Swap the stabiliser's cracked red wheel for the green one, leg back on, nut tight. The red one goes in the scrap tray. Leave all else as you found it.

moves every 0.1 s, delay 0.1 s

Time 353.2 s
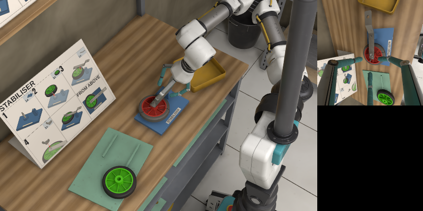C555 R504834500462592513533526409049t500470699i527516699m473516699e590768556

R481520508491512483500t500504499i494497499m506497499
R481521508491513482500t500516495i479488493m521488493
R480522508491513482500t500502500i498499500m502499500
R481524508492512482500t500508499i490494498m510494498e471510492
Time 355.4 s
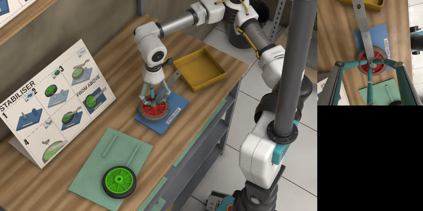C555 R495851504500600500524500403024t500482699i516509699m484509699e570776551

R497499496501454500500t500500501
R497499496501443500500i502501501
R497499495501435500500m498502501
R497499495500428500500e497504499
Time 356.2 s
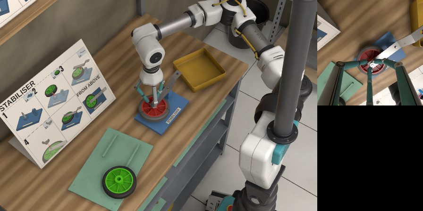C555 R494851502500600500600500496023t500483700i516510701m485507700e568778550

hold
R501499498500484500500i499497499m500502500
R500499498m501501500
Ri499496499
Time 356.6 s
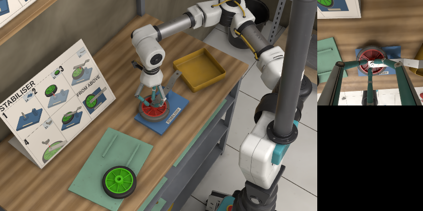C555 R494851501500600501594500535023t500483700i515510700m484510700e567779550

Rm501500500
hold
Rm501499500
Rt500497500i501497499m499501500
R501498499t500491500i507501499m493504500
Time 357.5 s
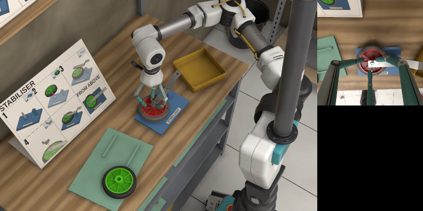C555 R495851501500600500593500536051t500469700i530514699m473516700e568779551

R512499502i498501501
R514499498500501500500
R516499494i499500500
R521499491
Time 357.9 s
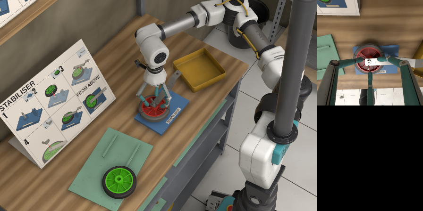C555 R498851502499600500593500536052t500468700i529516700m472516700e571779552

R524498492500502500500
R526498500
R524498509500502500500
R516499518500502499500
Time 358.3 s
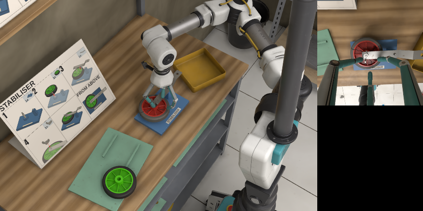C555 R505851500499600500594501534052t500468700i528516700m472516700e577779554

R506499523500502499500t500502499e520500507
R494499523500502499500
R484499519501503500500t500504499
R476499509501503500500t500504499
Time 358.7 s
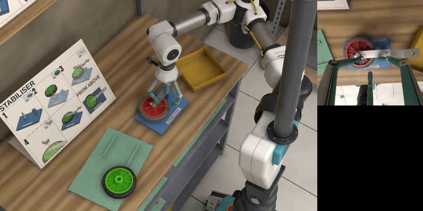C555 R508851505500600500594500533054t500465700i528516700m472516700e581779556

R473500499501503500500
R478499485500503500500
R486498475t500495501
R498498471500502501500t500493502
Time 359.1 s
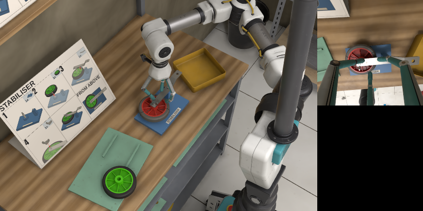C555 R500851507500600500595500530049t500473698i528516700m472517700e574779553

R510499473500502500500t500493502
R520499481500502500500t500494501
R526499491500502500500
R525498504500502500500
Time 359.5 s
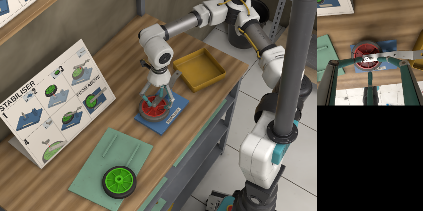C555 R502851500500600500596500528055t500465700i528516700m472517700e573779553

R520498515500502500500t500503499
R509498522500502500500t500505499
R498499525500502500500t500507499
R486499522500503500500t500507499e502498500
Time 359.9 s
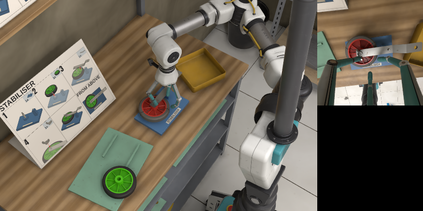C555 R508850503499600500596501526055t500464700i528516700m472517700e581779556

R478499514e490498496
R474499502501503500500t500503500
R475499489501503500500
R483499478501503500500t500495501
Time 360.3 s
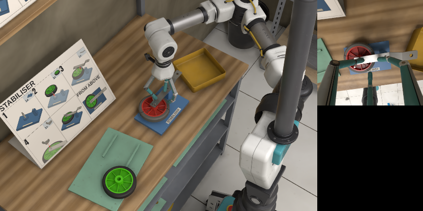C555 R504850508500600500597500524048t500474698i528516700m472517700e579779555

R493498472t500493502
R506498472500502500500t500492502
R517498477500502500500t500494501
R525499488500502500500t500497500
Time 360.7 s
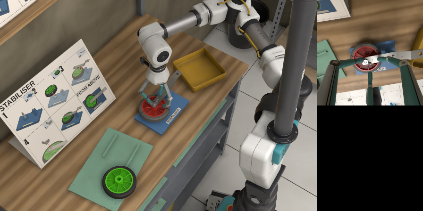C555 R500850501500600500598500521053t500466700i528516700m472517700e572778552

R526499500500502500500
R522499513500502500500t500502499
R513499521500502500500t500504499
R501499524500502500500t500506499
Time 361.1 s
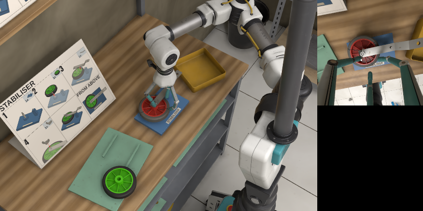C555 R507850501500600500598500519056t500462700i528516700m472517700e579779555

R489498524t500507499
R479498517501503500500t500505499
R475499505501503500500t500501500
R475499491500503500500e477497491
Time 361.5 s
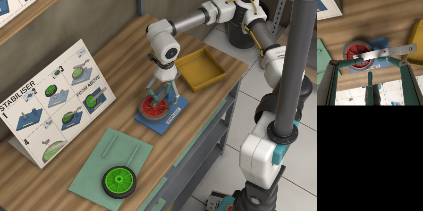C555 R505850507500600500598500518050t500472698i528516700m472517700e579779555

R480499480500503500500t500495501
R491498473t500493502
R503498471500502501500t500493502
R515498476500502501500t500494501
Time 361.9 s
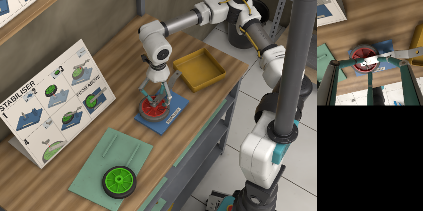C555 R500850503500600500599500514052t500469700i528516700m472517700e572778552

R523499484500502500500
R526499498500502500500
R524499509500502500500t500503499
R516499519500502500500t500505499
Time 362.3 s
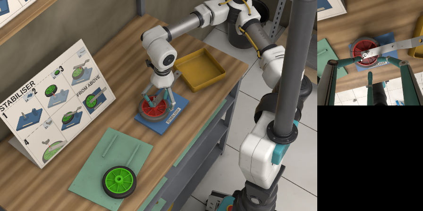C555 R504850498499600500599501513056t500462700i528516700m472517700e574778553

R506499524500502500500t500507499
R493498524500502499500t500507499
R482499519501503499500t500505499
R476499509t500504500
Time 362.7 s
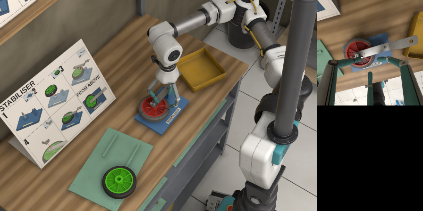C555 R508850503499600500599501511053t500466699i528516700m472517700e580779555

R473500497501503500500
R479499484500503500500t500496501e476497490
R486498475500503501500t500493501
R497498473t500492501
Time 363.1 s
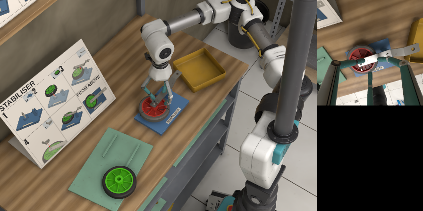C555 R501850505500600500600500508048t500474699i528516700m472517700e574778553

R506499476t500493501
R511499482500501500500
R512498488
R505497492t500501500
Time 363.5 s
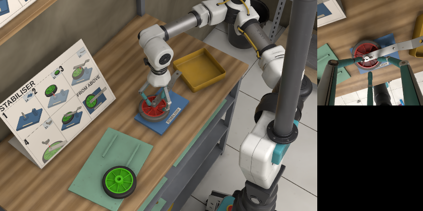C555 R501850498499600500600500506054t500465700i528516700m472517700e572777552

R497497494t500502500
R493497495t500503500
R493498496
R496499497
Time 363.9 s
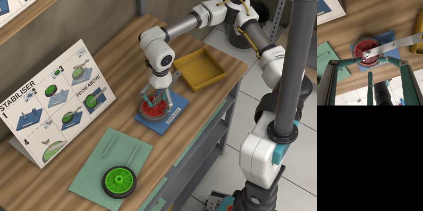C555 R501849497500600500600500506053t500467700i528516700m472517700e570777551

hold
R499500498
R500501498
hold
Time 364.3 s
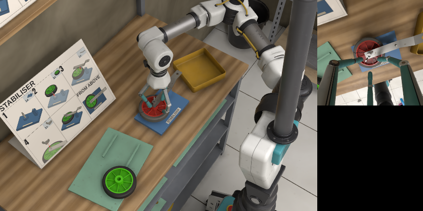C555 R500850496500600500600500506052t500468700i528516700m472517700e570777551

hold
hold
R500499499t500502500m501499500
R498499501500502500500t500506500i496497500m505497500
R495500505500504500500
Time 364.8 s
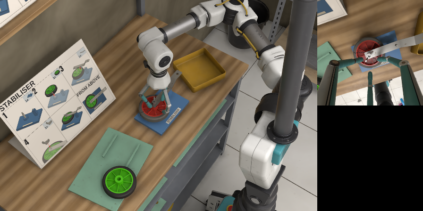C555 R500850496500600500600500505049t500470700i527516700m473516700e570777551

R492501508500505500500t500506500i495498500m505497500
R491502511500506500500t500506500i495498500m505497500
R491502511500506500500t500506500i495498500m505497500
R492501510501506500500t500506500i496497500m505497500
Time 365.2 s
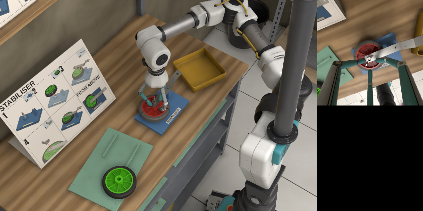C555 R498850499500600500600500501035t500478700i522513700m479512700e570778551

R494500507t500506500i496497500m505497500
Rt500506500i496497500m505497500
Rt500506500i496498500m505497500
R500499499t500506500i496498500m505497500
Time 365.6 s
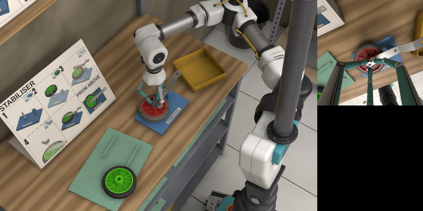C555 R496851502500600500600500496020t500486700i516509699m486508700e570778551

Rt500501499i496498500m505497500
Rt500500499i496497500m505497500
Ri496497500m501500499
Ri496497500m500500499
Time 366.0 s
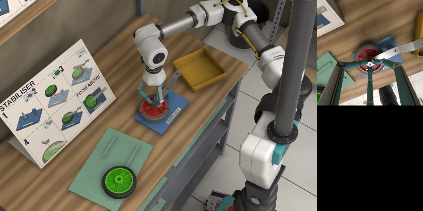C555 R496851502500600500600500496014t500485700i512507700m490506700e569778551

Ri495497500
Rt500505498i494497497m508495497
Rt500510497i490494495m514492495
hold
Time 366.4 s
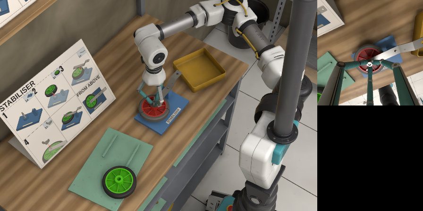C555 R496851502500600501600500496012t500486699i510506700m490506699e570778551

Rt500510497i488493495m513492495
hold
Rm513493495
Ri488492495m514493495
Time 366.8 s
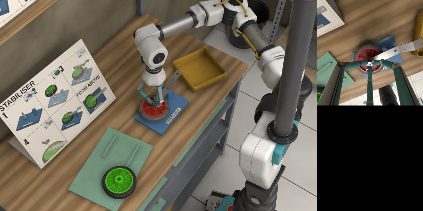C555 R496851502500600500600500496011t500487699i510506699m490505699e570778551

Rt500510497
Rt500511496i487491494
R500499499500497500500m515493494
R500499499500481500500i486491494
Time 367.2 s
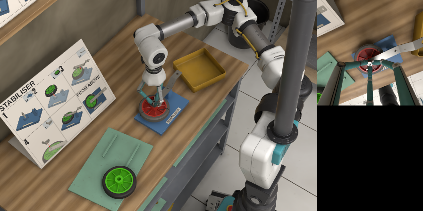C555 R496851502500600500600500497011t500487699i510506699m491505699e569778551

R500498499500464500500t500511496m516492494
R500497499500459500500i485490494
R500495499500464500500i485490493e502499501
R500490498500477500500t500513496i483489493m518491493
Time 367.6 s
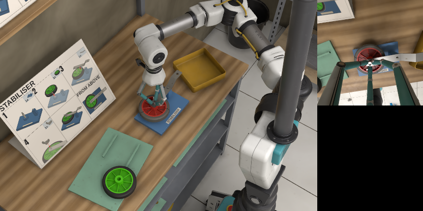C555 R496851502500600500595500532011t500487699i510506699m491505699e570779551

R499485497500489500500
R492486487500501500500i483489492
R483490476500510500500
R475500464500516500500
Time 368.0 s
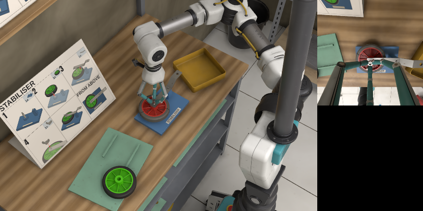C555 R495847500500600500592500539010t500488699i511506700m492504699e569777551

R469508457500520500500
R466515453500522500500
R465519452500523501500t500512496m516493493
R465521452500524501500
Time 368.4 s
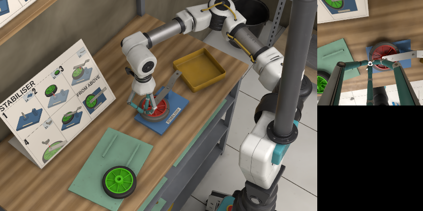C555 R486850488500600500598500520010t500488699i511506700m492504699e557777544

R465523452500524501500
R466524453500523501500
R468524455500522501500
R475519465500517501500e472507470
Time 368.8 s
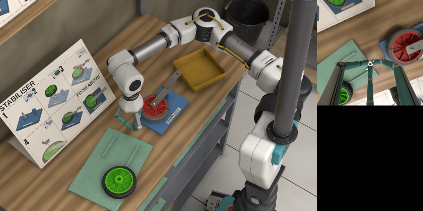C555 R473858473500600500600500492010t500488699i511506700m492505699e540781531

R482512475500512501500e480505478
R489505485500508501500
R494503491
R497502495
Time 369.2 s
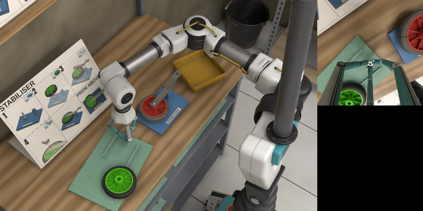C555 R469861467500600500598500481010t500488699i511506700m492505699e536782526

Rm516494494
R500501497
hold
hold
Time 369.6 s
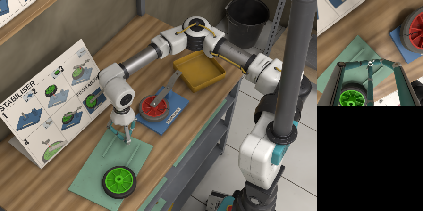C555 R468862466500600500598500480010t500488699i512506700m493505699e535783525

hold
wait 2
R500506497i480489491
R500513495
R500517494t500509497i483490492m513495495
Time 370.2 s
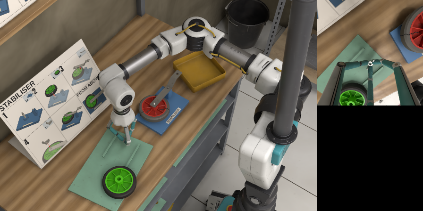C555 R468863465499600500598501480010t500488699i511506700m493505699e534783525

R500517495500500499500t500507498i486491494m511497496
R500512496
Ri485491493
Ri484491493m510496496
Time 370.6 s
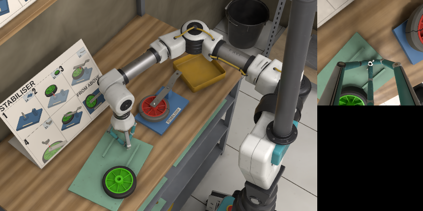C555 R468868464500600500598500480011t500488699i512506699m493506699e534786524

Ri485492494
hold
hold
R500499499t500504499i492496497m505498498
Rt500499500i499500500m500500501
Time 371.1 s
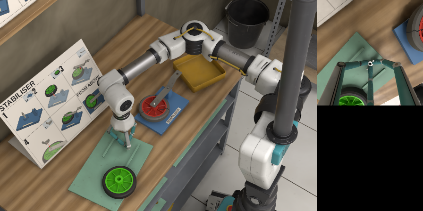C555 R468868464500600500598500480011t500488699i512506699m492506699e533786524

R501498499i501500500m499501500
Rt500499500i502501500m499501500
Rt500498500i502501500m498501500
R500497499t500497500i502501500m498501500
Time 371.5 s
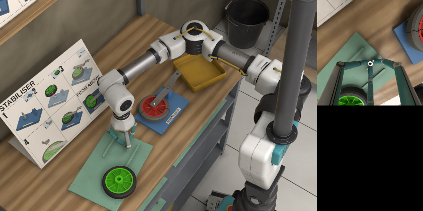C555 R468868464500600500598500480015t500485699i514507700m491507699e534786524

R500490499t500492500i507504500m490505500
R502481501501501501500t500487500i511507500m486508500
R513470511502504504500t500483500i514509500m483509500
R527462523503508508500t500482500i515509500m484509500
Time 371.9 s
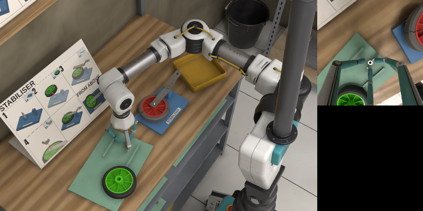C555 R468865465500600500598500480038t500474699i523513700m479513700e534785524

R540460535504511512500t500483500i515509500m484509500
R548462544505514514500t500487500i512507500m487507500
R553467548505515515500
R555472550504516516500m496502500
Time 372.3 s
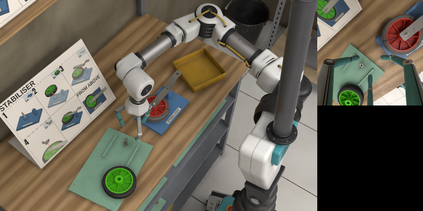C555 R481852478486599506593516467082t500452699i541524700m460523700e550775539

R556475550503516517500e579484546
R556477551503516517500e584489542
R556479550502515517500e590494537
R554481548502515516500e591498531
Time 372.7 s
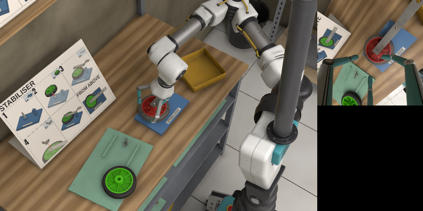C555 R497845494469594513582533453083t500452699i542524700m458524700e575771553

R544484539501512513500
R533488528501509510500
R520492517
R512495510501503503500
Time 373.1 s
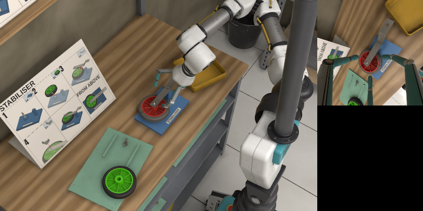C555 R508841505459589518571544445084t500452699i542524700m458524700e596771558

hold
hold
R501500499
hold
hold
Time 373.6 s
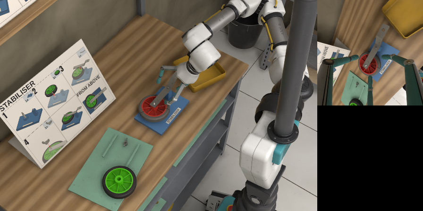C555 R509840507458589519570545444084t500452699i542524700m458524700e599771558

R500500498
hold
hold
R498501499499500498500t500505500i496498500m504497500
R495503500498500495500
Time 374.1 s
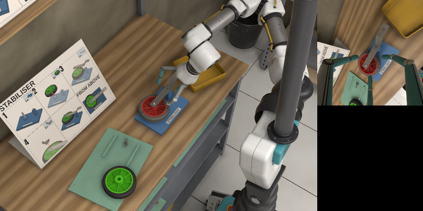C555 R509841506458589519570544444082t500453699i541524700m459524700e598771558

R491507502495500490500t500505500i496498500m504497500
R487510504493500485500t500505500i496497500m505498500
R484513505492500481500t500505500i496497500m505498500
R482516506491499478500t500502500m503499500
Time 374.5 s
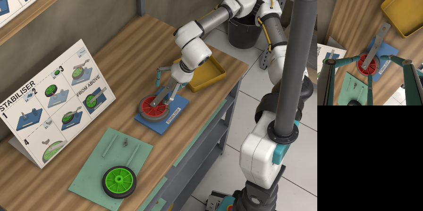C555 R507844507470595513575531442068t500460699i536520700m465520700e593773558

R482518505491499478500t500508499i490494498m510494498
R483520505491499479500t500501500i499500500m501499500
R488519503493500483500i501501500
R492516502495500488500
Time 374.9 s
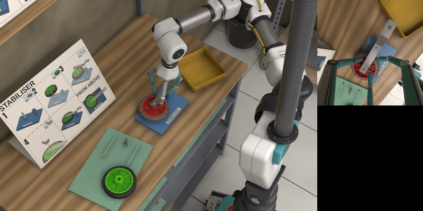C555 R503850509493600503580508441061t500463699i532518699m469518699e582776556

R497512501497500493500m498501500
R498508500498500496500
hold
R500502499
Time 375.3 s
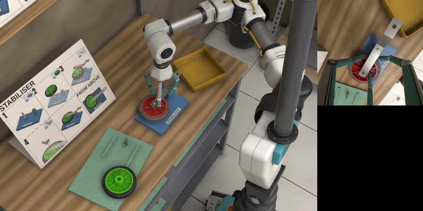C555 R502854509499600500580500440064t500462699i533519699m467519700e579778555

R500501498
hold
hold
hold
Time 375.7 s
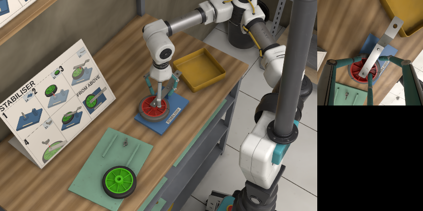C555 R502854509500600500580500440064t500462699i533519699m467519700e579778555

hold
Rt500506500i493496500m507496500
Rt500506500
Rt500506501i494496500m507496500
Rt500506501i494496500m507496500
Rt500506500i494497500
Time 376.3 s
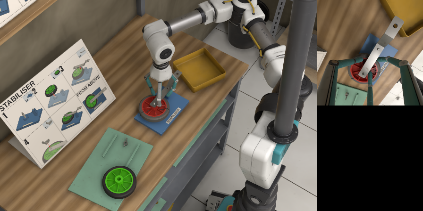C555 R502854509500600500580500440049t500469700i527515699m474515700e579778555

Rt500508500i494497500m505496500
R500499499t500508499i494496500m506495499
Ri494495500m507494499
Rt500505499i495495499m506493498
